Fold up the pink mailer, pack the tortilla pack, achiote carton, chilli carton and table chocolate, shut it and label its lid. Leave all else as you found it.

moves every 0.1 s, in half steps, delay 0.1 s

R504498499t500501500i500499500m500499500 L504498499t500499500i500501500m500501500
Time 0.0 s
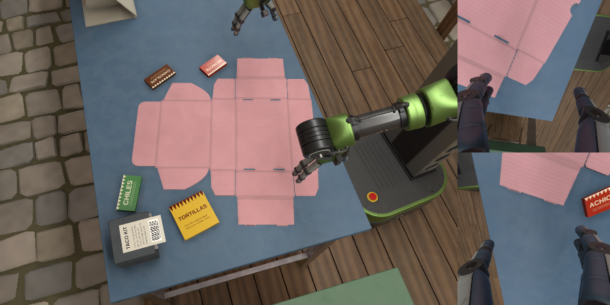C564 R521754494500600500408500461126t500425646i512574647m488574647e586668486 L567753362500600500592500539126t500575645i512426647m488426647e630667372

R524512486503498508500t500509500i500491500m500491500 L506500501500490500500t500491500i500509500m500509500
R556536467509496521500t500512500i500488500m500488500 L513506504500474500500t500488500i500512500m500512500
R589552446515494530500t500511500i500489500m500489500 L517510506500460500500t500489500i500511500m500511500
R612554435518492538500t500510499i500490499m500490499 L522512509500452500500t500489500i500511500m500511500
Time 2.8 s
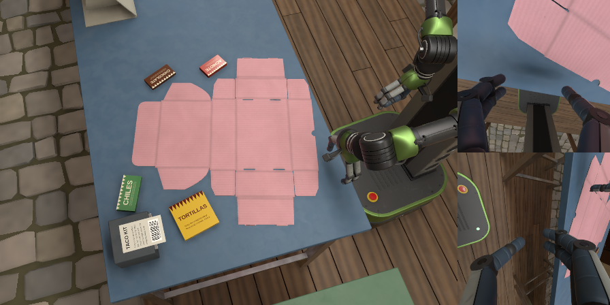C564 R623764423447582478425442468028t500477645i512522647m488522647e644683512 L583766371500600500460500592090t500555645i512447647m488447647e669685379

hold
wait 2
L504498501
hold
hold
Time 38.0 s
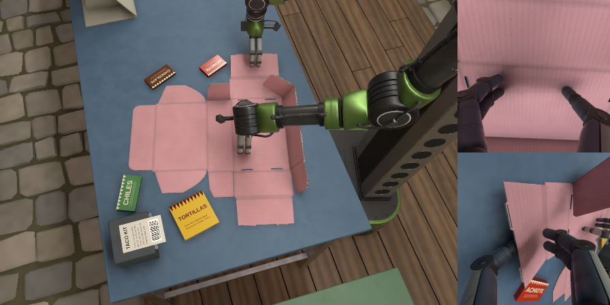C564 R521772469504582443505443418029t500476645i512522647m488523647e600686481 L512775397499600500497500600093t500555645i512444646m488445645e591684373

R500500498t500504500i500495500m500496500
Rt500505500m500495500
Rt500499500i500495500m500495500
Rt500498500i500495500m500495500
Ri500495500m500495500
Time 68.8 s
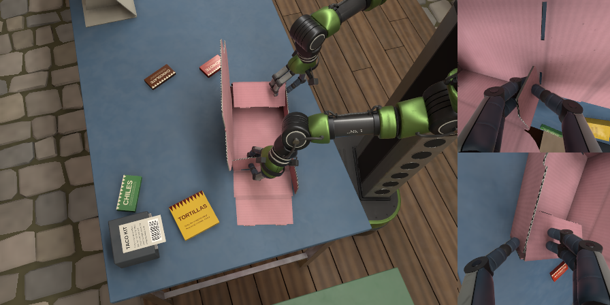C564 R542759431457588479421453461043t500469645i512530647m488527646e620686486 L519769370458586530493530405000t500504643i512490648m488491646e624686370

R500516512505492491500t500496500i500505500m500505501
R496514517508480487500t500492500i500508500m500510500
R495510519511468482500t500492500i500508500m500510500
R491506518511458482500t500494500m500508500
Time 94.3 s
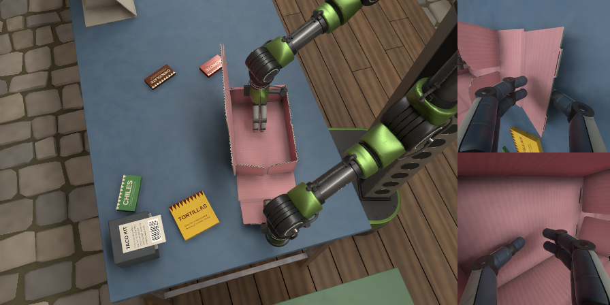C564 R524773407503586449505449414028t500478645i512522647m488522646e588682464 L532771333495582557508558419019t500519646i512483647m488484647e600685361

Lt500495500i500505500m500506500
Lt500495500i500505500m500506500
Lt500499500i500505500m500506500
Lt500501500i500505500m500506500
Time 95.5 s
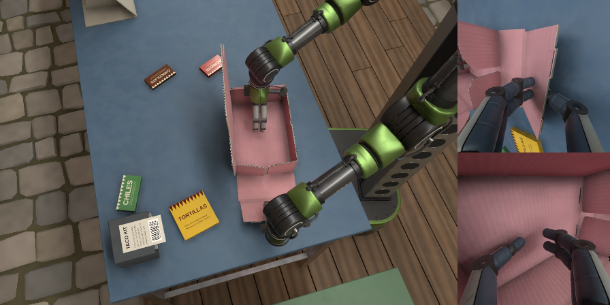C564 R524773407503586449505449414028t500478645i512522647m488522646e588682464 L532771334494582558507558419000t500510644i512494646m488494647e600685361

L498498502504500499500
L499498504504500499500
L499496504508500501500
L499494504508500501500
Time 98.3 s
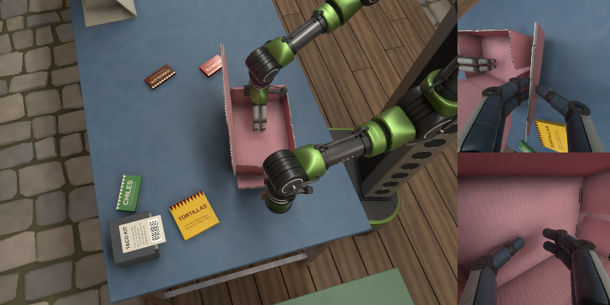C564 R524773406503586449505449414029t500477645i512522647m488522646e588682464 L531751343495583555507556417011t500515643i512487646m488488647e608686367

L504450433535500503500t500512502m500490500
L503458451525500502500t500505501
L502474471t500500501i500498500
Lt500497500
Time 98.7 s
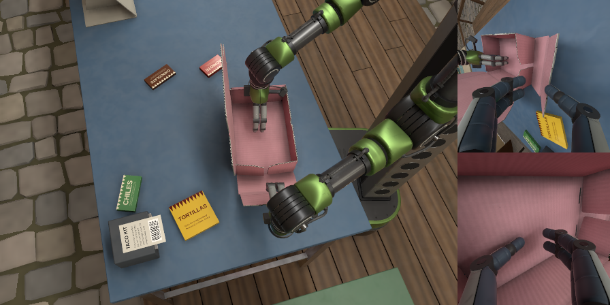C564 R524773406503586449505449414029t500477645i512522647m488522646e588682464 L532745335494573568506568427031t500526645i512479646m488478646e603686362

Rt500474504 Lt500497500
hold
hold
L519524477502500500500
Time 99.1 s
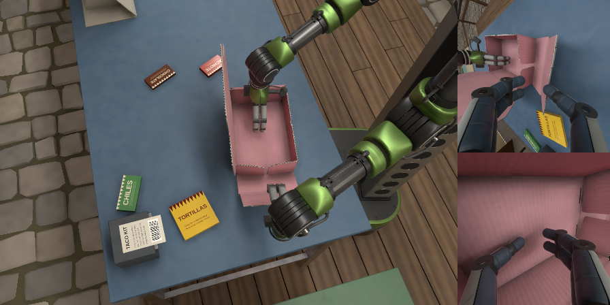C564 R524773407503586449505449414028t500478645i512522647m488522646e588682464 L532744335494573568506568427029t500524645i512478646m488478646e603686361

L542550453504500499500
L559570435506500501500
L563580436
L546588469
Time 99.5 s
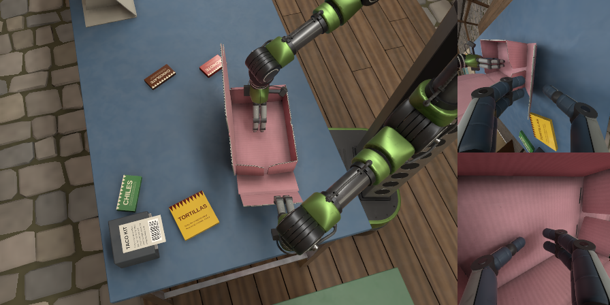C564 R524773407503586449505449414028t500478645i512522647m488522646e588682465 L540753326494571570506571429029t500524645i512478646m488478646e602685359

L522592515500500500500
L504570564
L494538596
Rt500473503 L491496604
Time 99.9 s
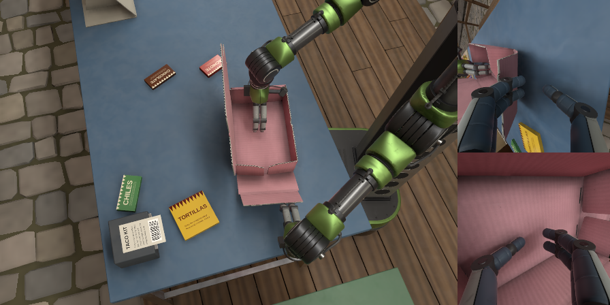C564 R524773407503586449505449414028t500478645i512522647m488522646e588682465 L542765332494570571506571430029t500524645i512478646m488478646e604686361

L491464600
Rt500472503 L492446594
L491440590
L492452594498500498500
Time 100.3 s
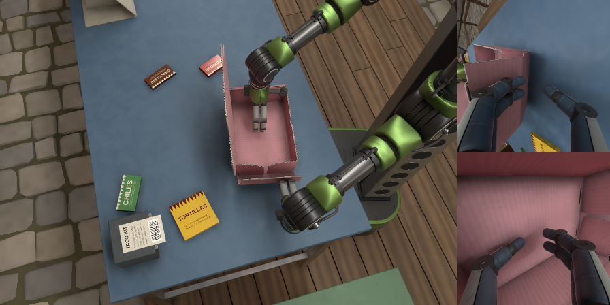C564 R524773407503586449505449414028t500478645i512522647m488522646e588682464 L541758347494571570506570429029t500524645i512478646m488478646e612687369

L490468597494500499500
L491482600492500499500
L491492598488500500500
L493506576477500497500
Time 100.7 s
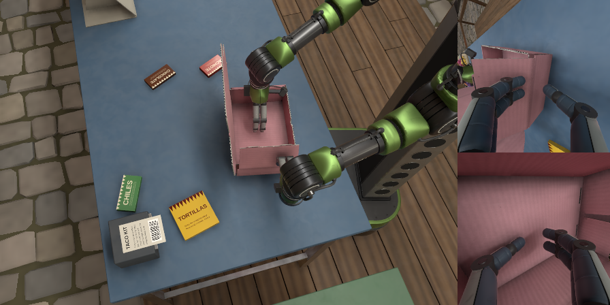C564 R524773407503586449505449414028t500478645i512522647m488522646e588682464 L539754363494575566507566426028t500524645i512478646m488479646e619687372

L496518551467500497500i500499501
L497528531459500496500m500497501
L497534521453500495500m500496502
Rt500472503 L498536514451500495500i500498501m500496502
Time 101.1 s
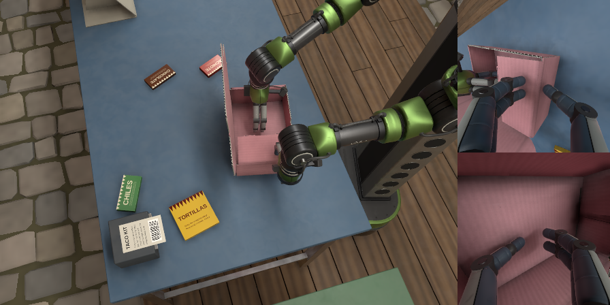C564 R524773407503586449505449414028t500477645i512522647m488522646e588682464 L539757369496587550508550414028t500524645i512478647m488479646e623686372

L498538512449500496500m500497502
L498544510449500496500
L496552511449500496500
L496558511451500495500
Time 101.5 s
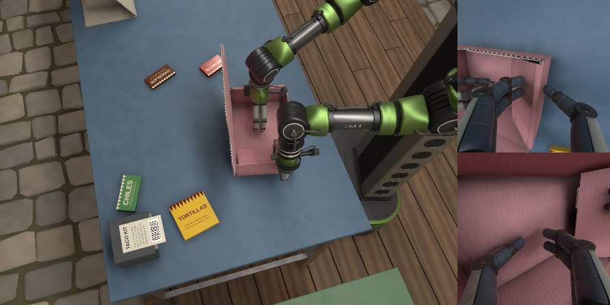C564 R524773407503586449505449414028t500477645i512522647m488522646e588682464 L539763370498597525509525403031t500524645i512476647m488475648e622686370

L496558511455500497500i500501500m500501499
L497544507467500499500m500502499
Li500502500
L498514500492500499500m500502499
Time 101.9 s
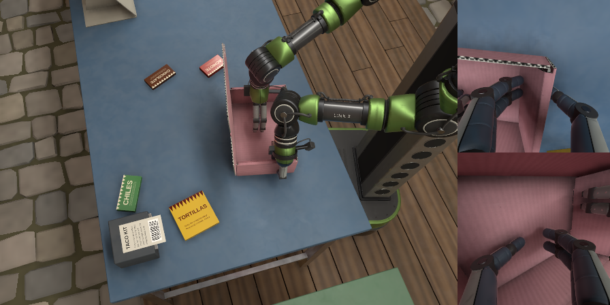C564 R524773407503586449505449414028t500477645i512522647m488522646e588682464 L539770371499600505509505401032t500525645i512476647m488476647e617687370

Lt500498500i500503499m500502499
hold
Lm500502500
Lt500497500
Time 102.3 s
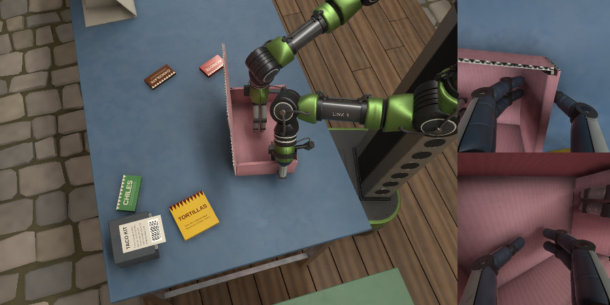C564 R524773407503586449505449414028t500477645i512522647m488522646e588682464 L539771371499600503509503400030t500525646i512477647m488477646e617687370

Rt500471503 Lt500495499i500504499m500503499
L499508494506500499500t500487495i500510497m500509497
L501510492512500500500t500479492i500516495m500515495
L502508490516498502500t500477490i500517494m500516494
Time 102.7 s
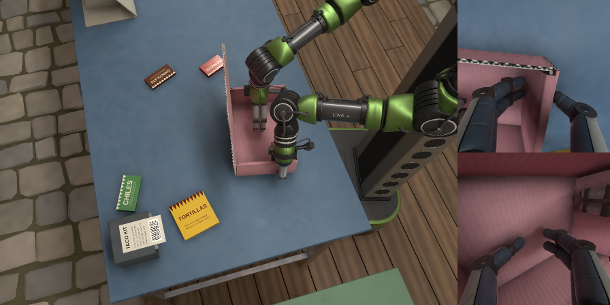C564 R524773407503586449505449414028t500477645i512522647m488522646e588682464 L539772370499600506509506401022t500520644i512481645m488482645e617687370

L502506490518500501500i500515495
L502504490518500501500t500481492i500516494m500515495
R505520503 L502504488518500501500t500482493
R503506504 L502502488516500502500t500484494i500517494
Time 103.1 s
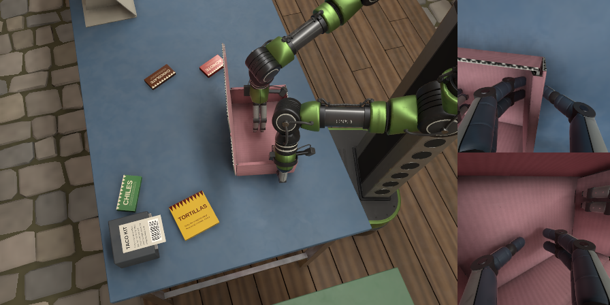C564 R524773407503586449505449414028t500477645i512522647m488522646e588682464 L539772369498599516509516402017t500516642i512482646m488482645e619687370

R501484504500500500500 L500502490516500502500
R501446504 L502500490514500500500
R503408506 L502500490512500500500t500489496m500515495
R503376504t500489500 L503498491510500500500t500488496i500518493m500517494
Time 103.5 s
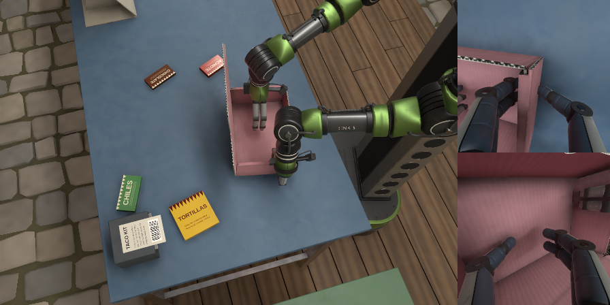C564 R523766407503586449505449414053t500452648i512522647m488522646e591683466 L539772368498597524509524403012t500513642i512484645m488484645e621687370

R503366495496500501500t500516499 L503498493508500501500
R500398458488504500500t500524498 Lt500487495
R493440416476508500500t500522497 L502498498t500488496i500512496m500512496
R488474382468512501500 Lt500487495i500512495
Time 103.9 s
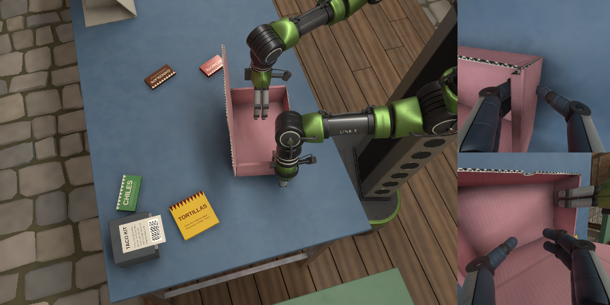C564 R523749402501583445504445417034t500471647i512522647m488522646e593684467 L539772367498596527509527404004t500511642i512489644m488489644e621687371

R486490369464514501500t500505499 L500500498i500513495m500512495
R486494365462516500500 Lt500486494i500514494m500514494
R487496362460516500500t500501500
R485496363460516500500
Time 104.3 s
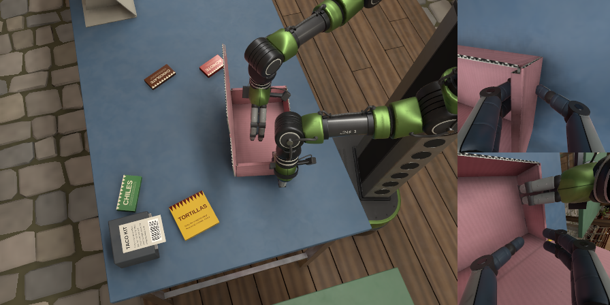C564 R520748380496571429498429429029t500476646i512522647m488522646e588681461 L539772367498596527509527404004t500510642i512489645m488489645e621687371

R486496369462514502500
R492496406472510502500
R496496448484506500500
R501498480
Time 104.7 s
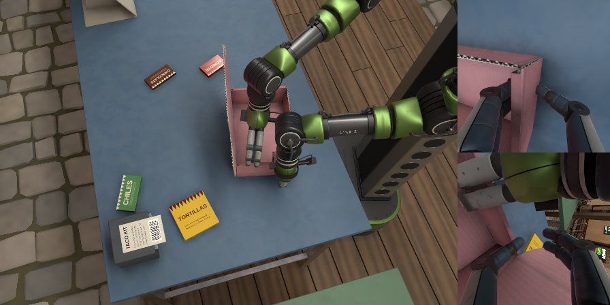C564 R518747363491558419494419442029t500476646i512522647m488522646e583678454 L539772367498596527509527404004t500510642i512489645m488489645e621687371

hold
hold
Lt500487495i500515494
hold
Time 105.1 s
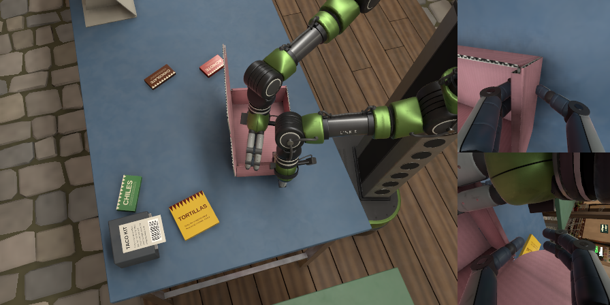C564 R518747362491557419493418443029t500476646i512522647m488522646e583678454 L539772367498596527509527404004t500510642i512489645m488489645e621687371

hold
L502498502
L505498503
hold
hold
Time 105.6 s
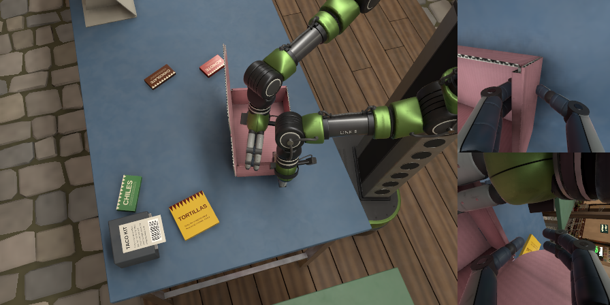C564 R518747362491557419493418443029t500476646i512522647m488522646e583678454 L539772367498596527509527404004t500510643i512490645m488489645e621687371

L502498502
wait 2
R502508500500502500500 L502502500
R504516497 L504506497496500501500
R504516497 L504508497
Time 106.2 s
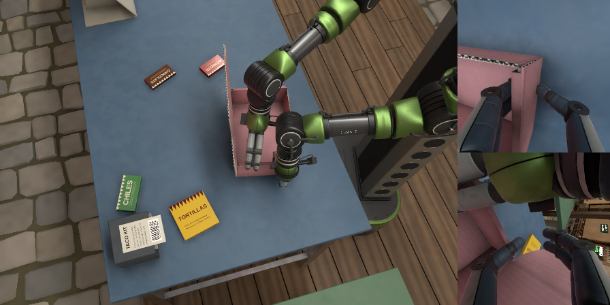C564 R518748361491557419493418443029t500476646i512522647m488522646e583678453 L540772367498596527509527404004t500510643i512489645m488489645e621686371

R504512499 L504512499494500501500i500515492m500515493
R503512504 L504512497
R501516506 L504512497
R500522510 L503512495t500489496i500516493
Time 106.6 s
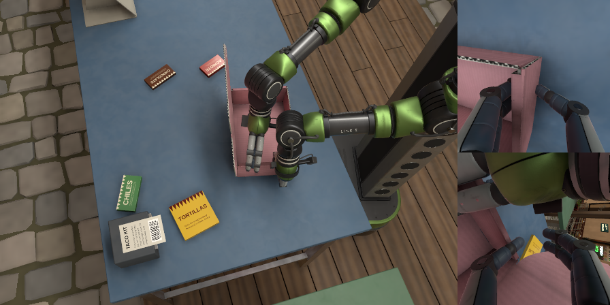C564 R518750362490557419493418443029t500476646i512522647m488522646e582677453 L540772366497597525509525404004t500509642i512489645m488488645e621686370

R498524510 L503512495
R498526512 L503514493500500498500
R500528512t500495501 Li500517492m500517492
R500532514t500491502 L505514491
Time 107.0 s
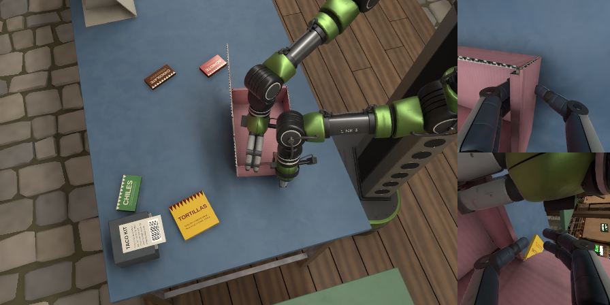C564 R518753363490557418493418443019t500486643i512522647m488522646e582677453 L540773366497597525509525404004t500508642i512488645m488488645e621686371

R500532514t500487503 L505514491t500487493i500515494m500514494
R500530512t500483505
Rt500478506
Rt500473507 Lt500490495i500517493m500517493
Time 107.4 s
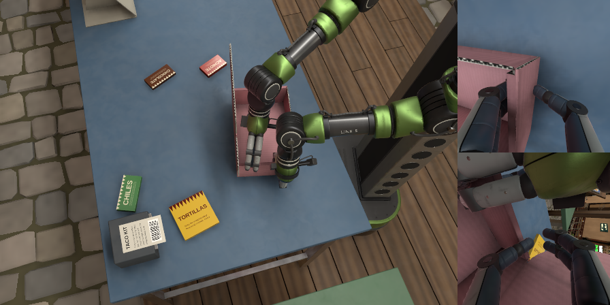C564 R518755364490557418493418444013t500492640i512522647m488522646e581677453 L540773366497597525509525404003t500506640i512486646m488486645e621686371

Rt500469508
Rt500466508
Rt500463508
Rt500460507
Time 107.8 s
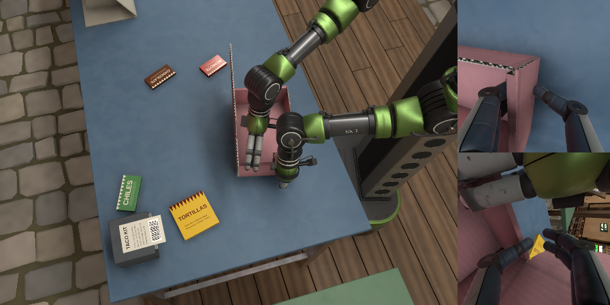C564 R518755364490557418493418444015t500491641i512522647m488522646e581677453 L540773366497597525509525404003t500506640i512486646m488486645e621687371

Rt500458506
R501522506t500455505 L503510495t500493497i500514495m500513495
R502514498t500455505 L502504498t500497499i500505499m500505499
R502506488502502500500 L502500500500500500500t500501500i500499500m500499500
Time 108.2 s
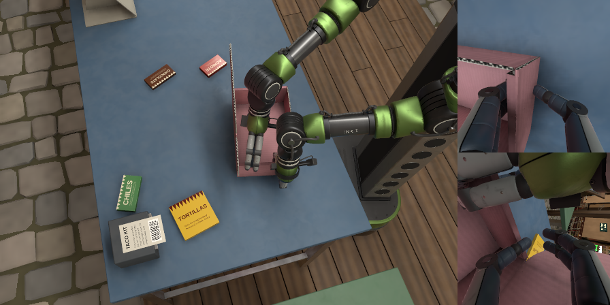C564 R518754363490557418493418444019t500486642i512522647m488522646e582677453 L540773366497597525509525404004t500506641i512486646m488485646e621687371

R504506487 L500498500t500502500i500498500m500498500
R502510490 Lt500503500i500497500m500497500
R503514495 Lt500504500i500496500m500496500
R504514501 L500492500502500500500t500510502i500495500m500495500
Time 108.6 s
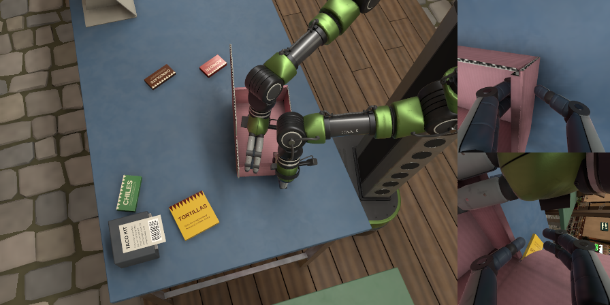C564 R518751361489557419493418443029t500477645i512522647m488522646e582677452 L540773366497597525509525404011t500510641i512482646m488482646e621687371

R504512501 L499454496512500500500t500511503
R504506501t500469502 L501410492526502500500t500509504m500498501
R504496499t500471502 L500374488537502503500t500506503m500499501
R506484499t500474501 L504366487539504502500i500499500
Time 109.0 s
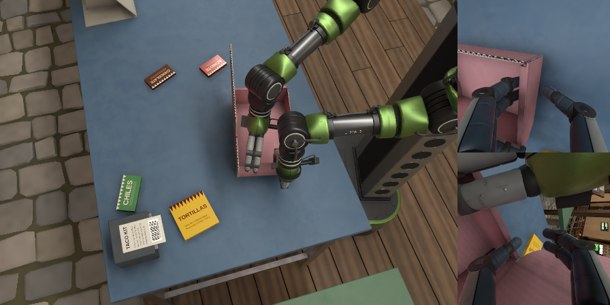C564 R518750361489557419493418443036t500469647i512522647m488522646e582677453 L540762365497594535509535407026t500521645i512479646m488478647e624686372

R506474499t500478501 L503398491529504502500
R507470503t500484500 L503440495t500501500
R505470509t500492500
R505474518500498500500t500502500
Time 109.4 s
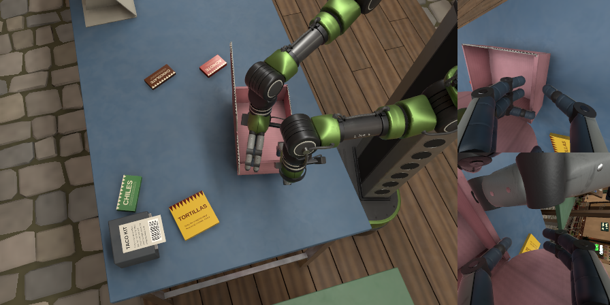C564 R518746361489558419493418443054t500451648i512522647m488522646e584678454 L540749364496589546507546412028t500523646i512478646m488478647e625686373

R508482551507496503500t500517499 L503496504502500500500
R515494589515492506500t500522498
R520504616523488507500t500519498
R524508630525486506500t500511498
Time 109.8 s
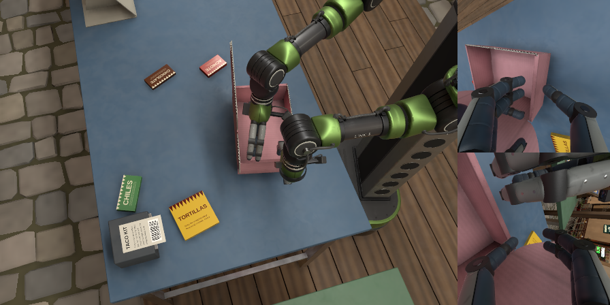C564 R520744372491563423497422437034t500472647i512522647m488522646e589681460 L540748364497588547507547412028t500523645i512478646m488478647e625686373

R522510634527486506500
R524510636527488504500
R524510636529488504500
R524510636529490502500
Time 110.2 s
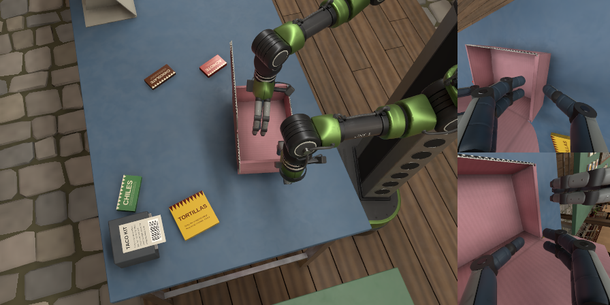C564 R523746393494573432504432427029t500476645i512522647m488522646e596685469 L540748364497588547507547412028t500523645i512478646m488478647e625686373

R522510636528490500500
R522510636528492498500
R522510636530492496500
R522510636529494494500
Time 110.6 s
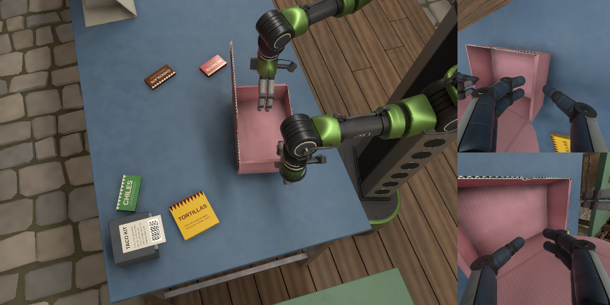C564 R527747415498583444507444417029t500476645i512522647m488522646e603686476 L540748364497588547507547412028t500523645i512478646m488478647e625686373

R522510634529494492500
R523510628527496492500
R518506592
R512504555512498496500
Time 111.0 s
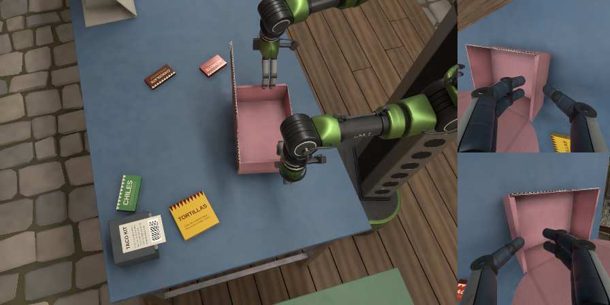C564 R530749435503590456507456411029t500476645i512522647m488522646e609687479 L540748364497588547507547412028t500523645i512478646m488478647e625686373

hold
hold
hold
hold
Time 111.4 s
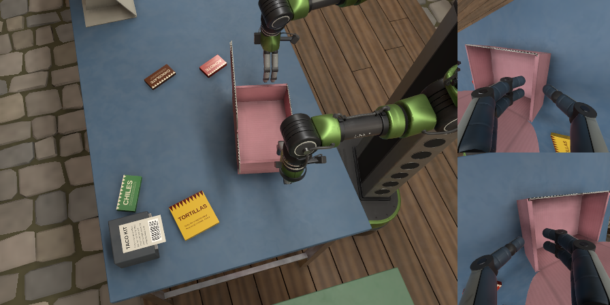C564 R530749438504591458507458410029t500476645i512522647m488522646e609687479 L540748364497588547507547412028t500523645i512478646m488478647e625686373

R501526508
R502550516
R502560516
R501550510
R501538504
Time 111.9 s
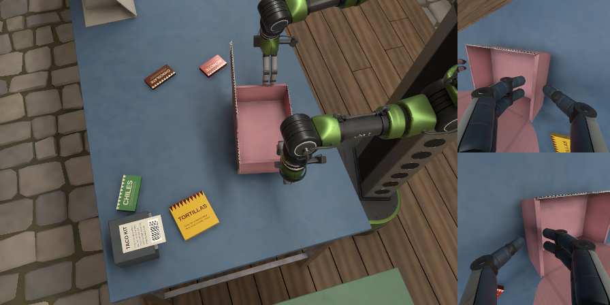C564 R530756440504591458507458410029t500476645i512522647m488522646e609687479 L540748364497588547507547412028t500523645i512478646m488478647e625686373

R502530502
R502530502i500498500
Rm500498501
R502526500504500499500i500495500
